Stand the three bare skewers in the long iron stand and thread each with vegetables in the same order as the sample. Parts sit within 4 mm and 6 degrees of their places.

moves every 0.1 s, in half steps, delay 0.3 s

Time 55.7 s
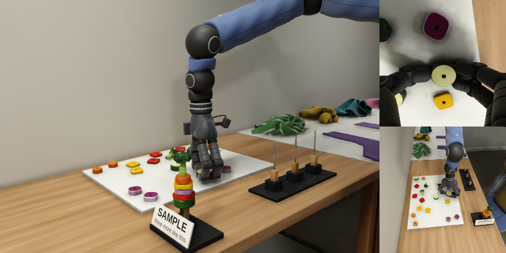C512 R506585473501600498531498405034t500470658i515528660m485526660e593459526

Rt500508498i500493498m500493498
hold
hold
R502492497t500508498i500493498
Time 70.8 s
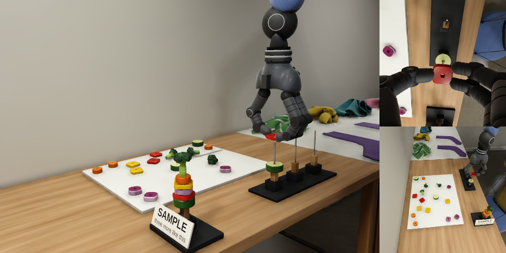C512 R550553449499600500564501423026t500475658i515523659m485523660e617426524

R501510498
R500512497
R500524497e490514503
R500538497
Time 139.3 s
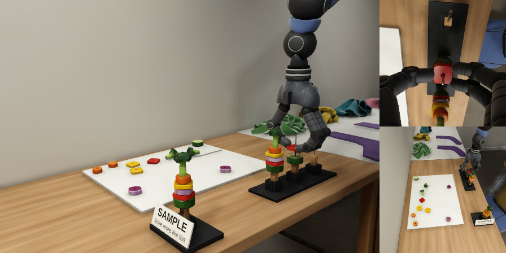C512 R565565462499600501563501422026t500475658i515524659m485524659e634435534

Rt500499500i500501500m500501500
Rt500498500i500502500m500502500
Rt500497499i500504500m500504500
Rt500496500i500504500m500504500
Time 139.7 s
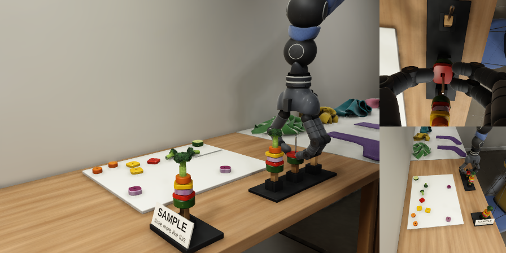C512 R566568462499600501563501422027t500474658i515524659m485524659e632438534

Rt500494500i500507500m500507500
Ri500505500m500505500
hold
hold
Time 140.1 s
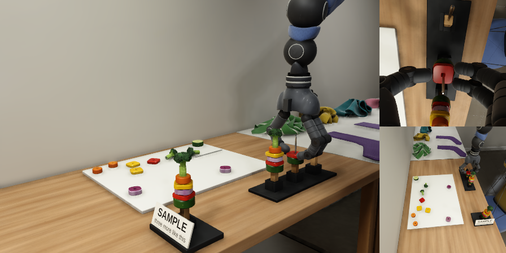C512 R566568462499600501563501422035t500470658i515528660m485528660e632438534

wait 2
R501486498
R501472498
R501452496e523472493
R500432497t500501500i500498500m500498500e533460488
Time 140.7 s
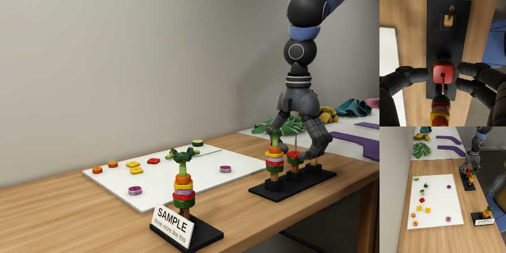C512 R566568462499600501563501422043t500466658i515532660m485532660e632438534

R493412499500506500500t500499501i500499500m500499500e540456485
R481404505500512500500t500505499i500494499m500493499e537458486
R457418519498522499500t500504500i500499500m500499500e517468485
R432442531498530499500t500507498i500497499m500497499e491482488
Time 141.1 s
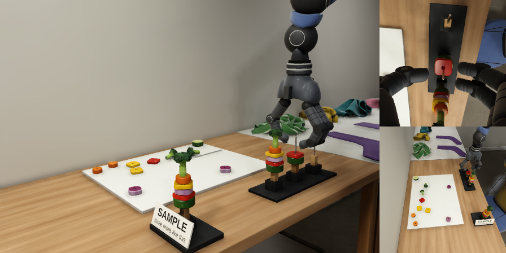C512 R566559463499600501563501422043t500466658i515532660m485532660e637431533

R415470537498532499500t500499501i500501501m500502501e468496492
R409494541498532499500t500498501e454508494
R414520542498532499500e446520498
R418536540500530500500e443530501
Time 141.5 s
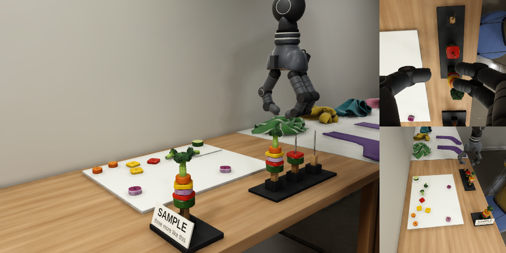C512 R557541467499600500550501414036t500470658i515529659m485529659e640423529

R427554534502528501500e442542505
R435570530500526503500e445550508
R447582525500522503500e451552510
R461588517500520503500e456558511
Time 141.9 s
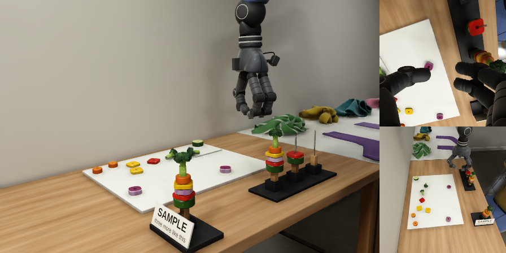C512 R537545477501600498528498404038t500469659i515529660m485530660e628426528

R475584509500516503500e466556511
R489574504502512501500
R497552500
R500530497500502503500
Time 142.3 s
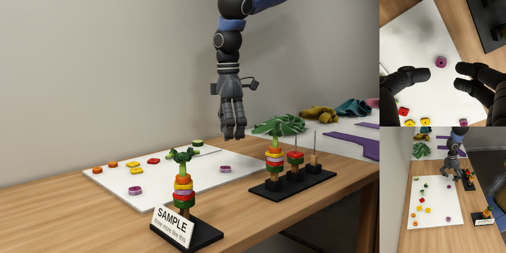C512 R525562483501600497510497401038t500469659i515529660m485530660e616436529

R501512496
hold
hold
R499502494500514500500
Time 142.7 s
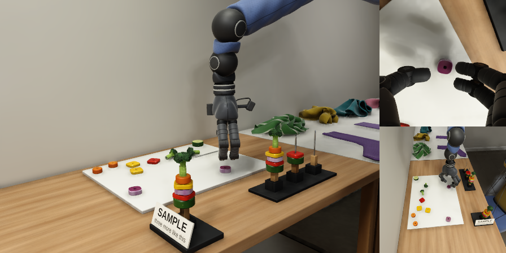C512 R523575484501600497505497400038t500469659i515529660m485530660e612444530

R499506492500530500500
R499508492500534500500
R501512493500532500500e498512503
R499526494502520501500
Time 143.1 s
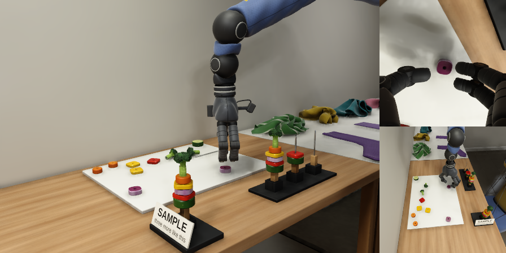C512 R523576483500600497500497400038t500469659i515529660m485530660e611445531

R501538496
R500534497
R501520498
R501506498
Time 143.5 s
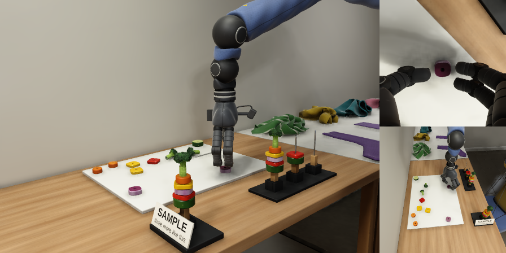C512 R522580482499600498478498402038t500469659i515529660m485530660e610448531

Ri500501500
Rt500505500i500495500m500495500
hold
hold
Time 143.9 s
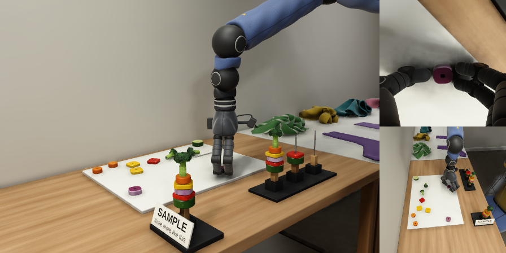C512 R522585482499600498478498402038t500469658i515529660m485530660e609451532

Ri500496501m500495501
R501502496t500502501i500496501
Rt500499501i500496500m500499500
Rt500497501i500495500m500501500
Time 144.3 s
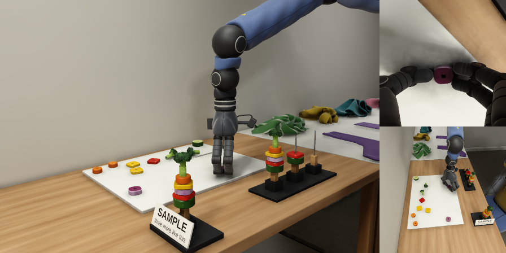C512 R522585482499600498478498402030t500473658i515525659m485526660e609451532

Rt500501499i500499499m500498499
Rt500505499i500497499m500495499
Rt500508498i500496498m500493498
Rt500507498
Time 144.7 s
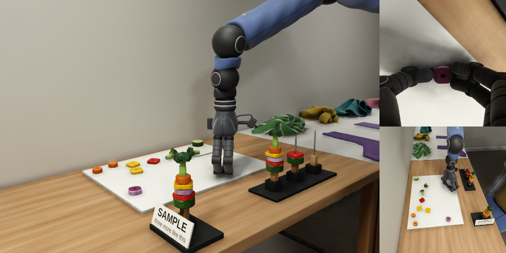C512 R522585482499600498478498402027t500473658i515522660m485524660e609451532

Rt500507498i500494498m500494498
hold
hold
R502490497
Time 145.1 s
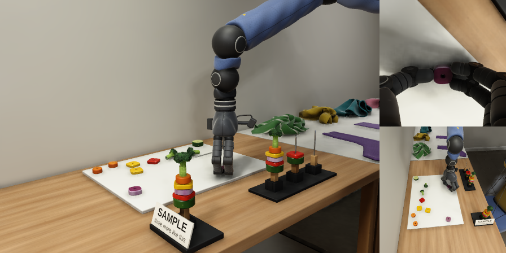C512 R522585482499600498478498402025t500474657i515522659m485522659e609451532

R502476497
R506450492500494500500
R514428486500488500500e522458495
R524414476500480500500e527446491
R532404469501472498500
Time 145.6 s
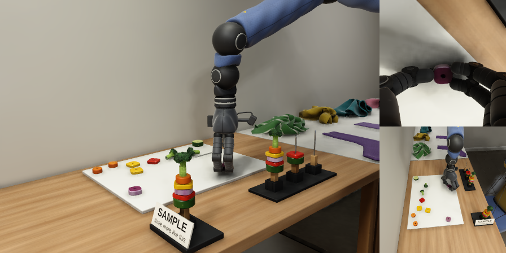C512 R523582482499600498479498402025t500475657i515522660m485523660e610450532

R540404465500468497500
R543408462500468497500e539448490
R547410460500468497500e540446488
R549412457500468497500e541450489
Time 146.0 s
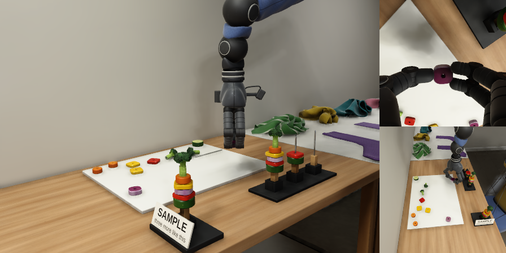C512 R528562477499600498496498400025t500475657i515522660m485523660e616439530

R554418454500466497500e544452489
R560428453500464497500
R568446452500464497500
R573474456500464497500
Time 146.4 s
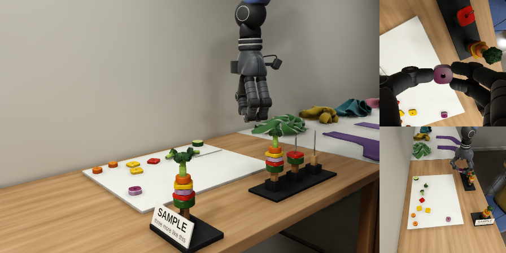C512 R539543469500600498521498402025t500475657i515522660m485523660e626427527

R566522468498466499500e529510512
R556564481498468496500
R536572493498478496500
R517560498498490499500
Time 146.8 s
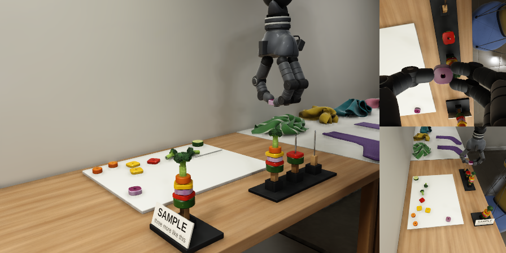C512 R554535459500600499547499412025t500475657i515522660m485523660e635420526

R512536501
R510512500
R507502498
hold
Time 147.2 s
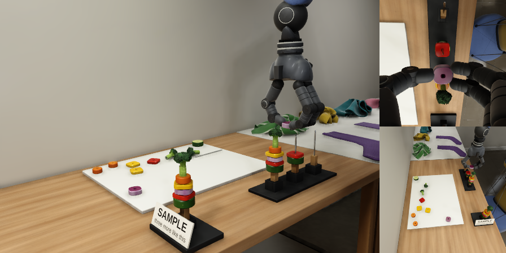C512 R561549459502600498558497419025t500475657i515522660m485523660e634427530

hold
hold
hold
R512500507500506500500
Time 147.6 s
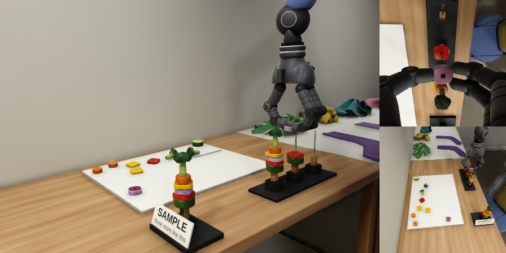C512 R562550459502600497558497419025t500475657i515522660m485523660e635428531

R522506517500510500500e536512513
R520508516500508500500
R515508507
R507508501
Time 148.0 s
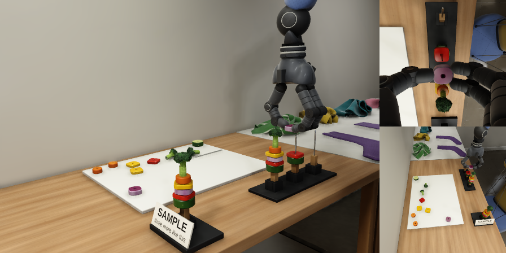C512 R563551460502600497556497417025t500475657i515522660m485523660e637429531

R501508498
R500508497
R501508496
R501508496
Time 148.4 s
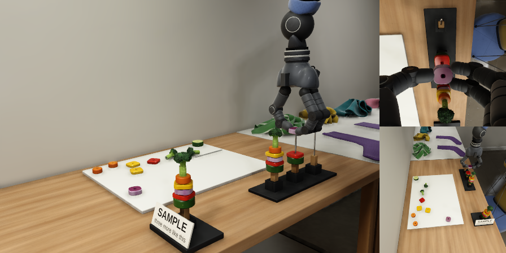C512 R566553463502600497554497416025t500475657i515522660m485523660e640431533

R500510497
R500520497
R501530498
R501536498
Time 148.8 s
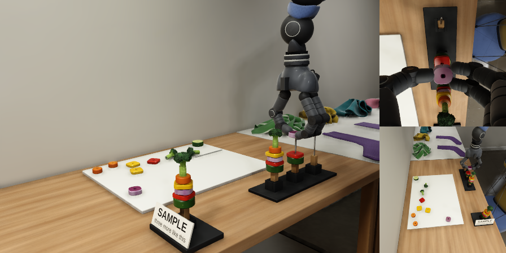C512 R566556462502600497554497416025t500475657i515522660m485523660e639432534

R501532496e491522508
R501522496e495512503
R501510496t500505499i500495498m500495499
R500502497t500502499i500498499m500498499
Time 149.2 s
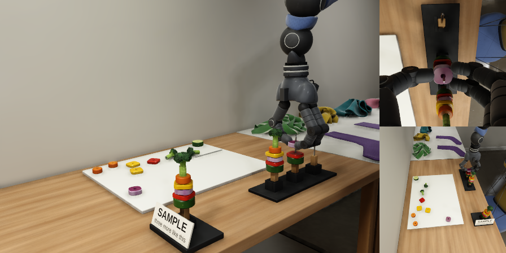C512 R566563463502600497554497416025t500475657i515522660m485523660e636436535

Rt500499500i500501500m500501500
R501498498t500498500i500502500m500502500
Rt500497500i500504500m500503500
Rt500496500i500505500m500504500
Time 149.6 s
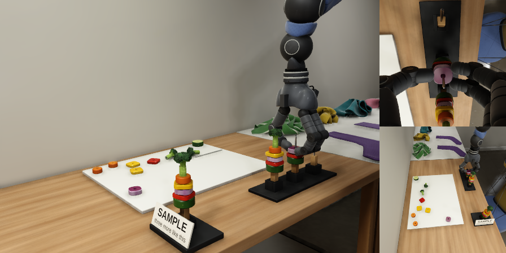C512 R566566462502600497554497416026t500474658i515522660m485523660e634438535

Rt500495500i500506500m500505500
Rt500497500
hold
Rt500500501
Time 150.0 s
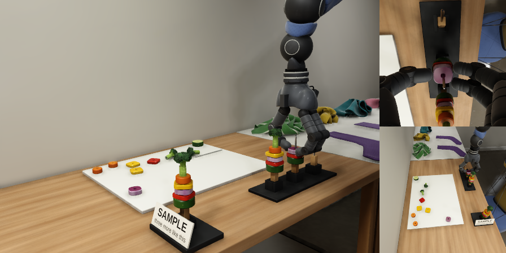C512 R566566462502600497554497416033t500471658i515526660m485527660e635438535

hold
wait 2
R500486497
R501472496
R501450496
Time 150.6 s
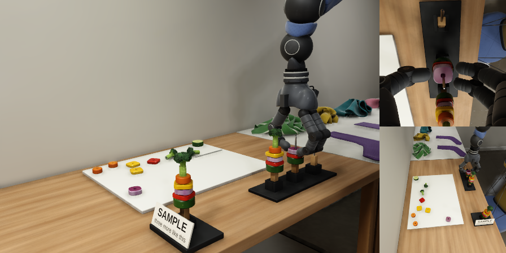C512 R566566462502600497554497416039t500468659i515530660m485530660e635438535

R500430497500502500500t500498500i500502500m500502500
R484416500500510500500e528456484
R466412504501520498500i500502500m500502500
R439430510501532498500
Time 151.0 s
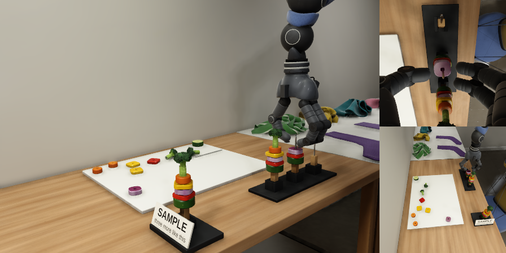C512 R566558462501600497554497416039t500468659i515530660m485530660e637435534

R414458516501540498500
R400480520501542498500e436492480
R398496519503544500500e431496478
R401506519503544500500e428506481
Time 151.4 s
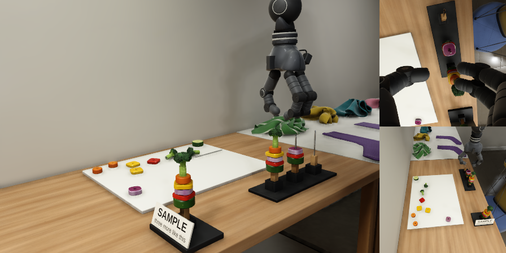C512 R556542464501600497537497407042t500467659i515532660m485532660e639425530

R401512519502544501500e428516484
R401520519503544502500e428520484
R401524519503544502500e427526483
R401526519503542502500e427530483
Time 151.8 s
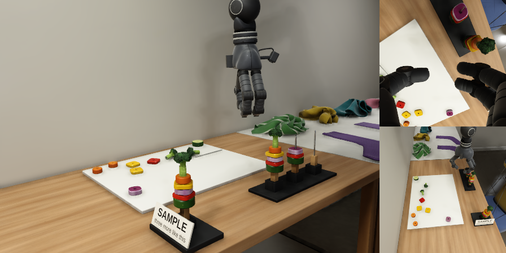C512 R533542470503600498504498400043t500467659i515532660m485532660e623424525

R404530519503542502500e427536483
R404532519503544502500e426536480
R407534518503546502500e429538477
R407536518503546502500e429544477
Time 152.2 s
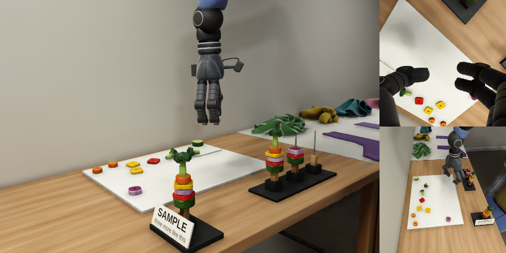C512 R511547475502600498471499404043t500467659i515532660m485532660e606428520

R408540517503544502500e429548474
R408542517505544504500e428550471
R407544518505546504500e428556469
R410544518503546502500e429556464
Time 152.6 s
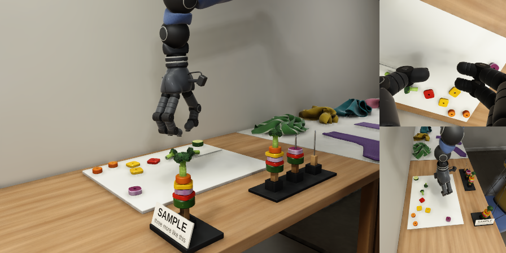C512 R489556479503600499440500420043t500467659i515532660m485532660e589436515

R415546517503544502500e431556461
R428546514503536502500
R443542511502526504500
R465532506502514504500
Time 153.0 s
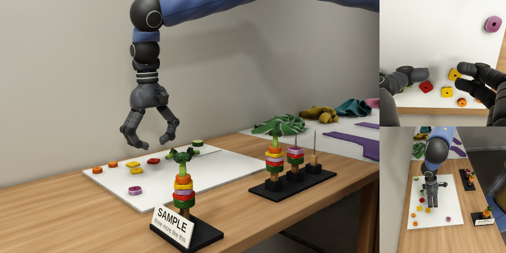C512 R469566484502600499416502446043t500467659i515532660m485532660e573447507

R486524502503506502500
R497512500
hold
hold
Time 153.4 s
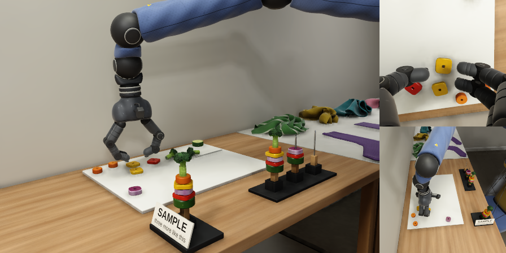C512 R458574486502600500408501461043t500467659i515532660m485532660e562456500

hold
R500514497500502500500
R500528497500504500500
R500534497
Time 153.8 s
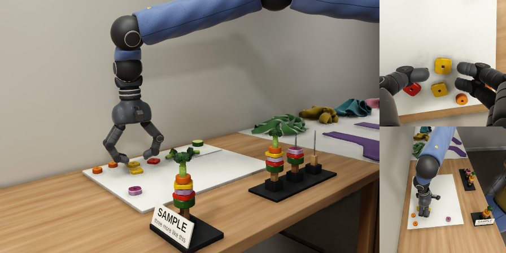C512 R458575486501600501408501461043t500467659i515532660m485532660e562458500

R501532498
R501526498
R501516498
hold
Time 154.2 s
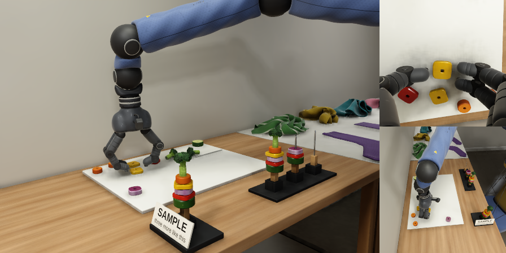C512 R457582486501600500407501463043t500467659i515532660m485532660e561461500

R502504497
hold
Rt500507500i500496501m500496501
hold
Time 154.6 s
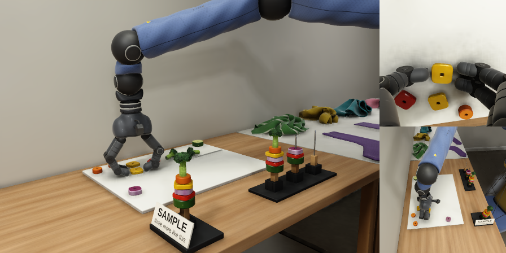C512 R457585486501600500407501463042t500467659i515532659m485531660e560464501

Ri500496501m500496501
Rt500503500i500496501m500495501
Rt500498500i500496501
Rt500497500i500495501m500501501
Rt500501498i500499499m500499499
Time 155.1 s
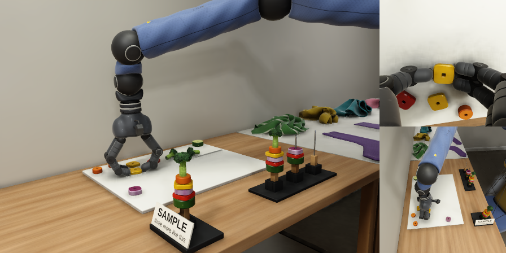C512 R457585486501600500407501463033t500473659i515528660m485528660e560464501

Rt500508496i500496498m500495498
Rt500514494i500492496m500490496
Rt500513494i500491496m500489496
Rt500513494i500489496m500488496
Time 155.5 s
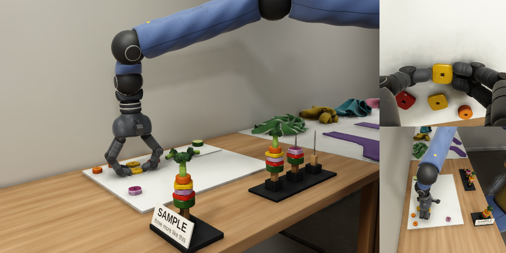C512 R457585486501600500407501463032t500471658i515525660m485526660e560464501

Rt500512495
hold
Rt500513495i500489496m500488496
hold
R504496498
R504486498e498490493
R512468494500496500500e506478499
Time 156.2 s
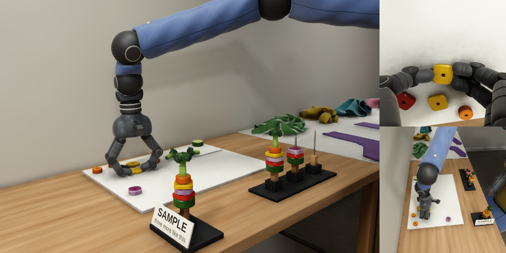C512 R457585486501600500407501463026t500475657i515524659m485524659e560464501

R528448487500488500500
R548438482500476500500
R564434477500462500500
R574434474500456500500
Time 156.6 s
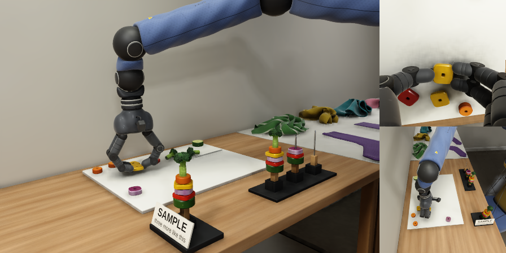C512 R459581486501600500408501460026t500475658i515524659m485524660e562461501

R578436472498454499500e554442525
R580438469500452497500
R580440469500452497500
R584440472500452497500
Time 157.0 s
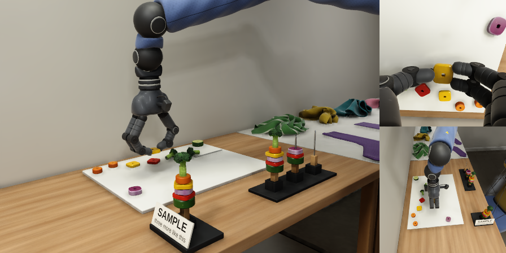C512 R474567481499600501423500436026t500475658i515524659m485524660e573449508

R586442471500452497500e562452518
R588444470500454497500e562452515
R588446470500454497500e562458515
R589450468500454497500e564462515
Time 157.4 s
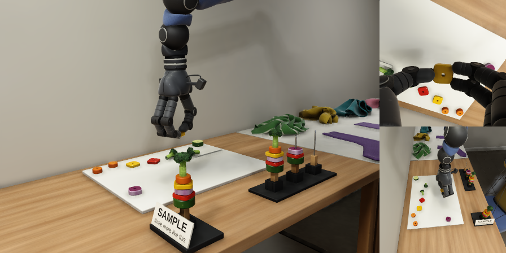C512 R492554475499600501452501413026t500475658i515524659m485524660e588436514

R592454468500454497500e567466515
R593456469498454496500e567470515
R595458470498454496500e567474515
R595466470500454497500e569478516
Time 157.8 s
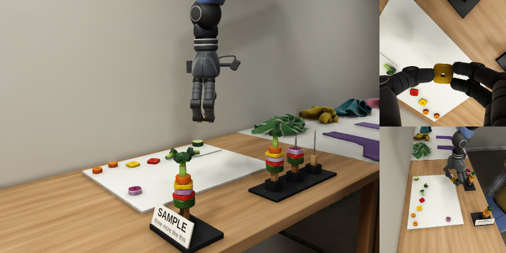C512 R512543469499600502485501401026t500475658i515524659m485524660e603425517

R598474470500452497500e569484516
R602486471500452497500e568492518
R601500475500454497500e564500520
R593522479500456497500
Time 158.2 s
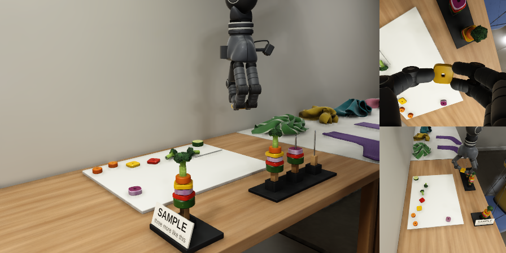C512 R533535463498600501520502402026t500475658i515524659m485524660e619419520

R581548485500458497500
R559562493500468497500
R534560499500482497500
R517544501e497526513
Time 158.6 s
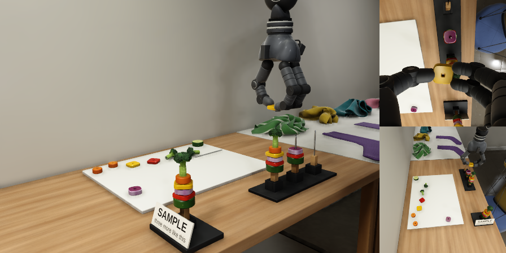C512 R554538458498600501553502415026t500475658i515524659m485524660e633418524

R512522501501498498500
R508506499
hold
hold
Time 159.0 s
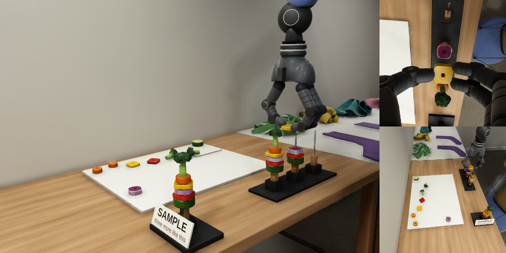C512 R561550459499600501562501422026t500475658i515524659m485524660e634425529

Ri500488495m500487494
hold
R508498503
R517502514
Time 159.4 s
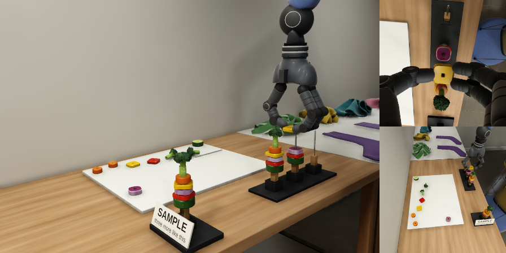C512 R562550459499600501563501422026t500475658i515524659m485524660e634425529

R522506517
R517508511
R508508503
R503508500
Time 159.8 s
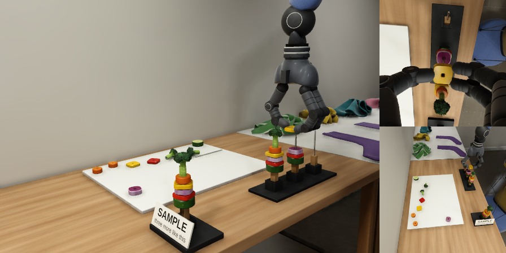C512 R564551461499600501563501422026t500475658i515524659m485524660e637426530

R500508497
R500508497
R501508498
R502508497
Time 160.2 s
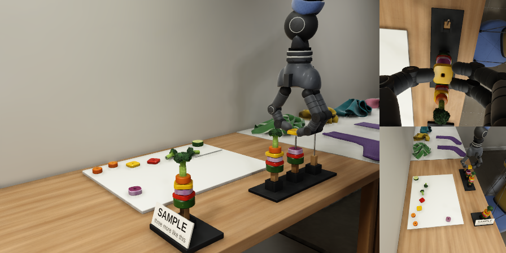C512 R566554463499600501563501422026t500475658i515524659m485524660e639429532

R501518496
R500532497e491520508
R500534497e491522508
R500522497e498518509
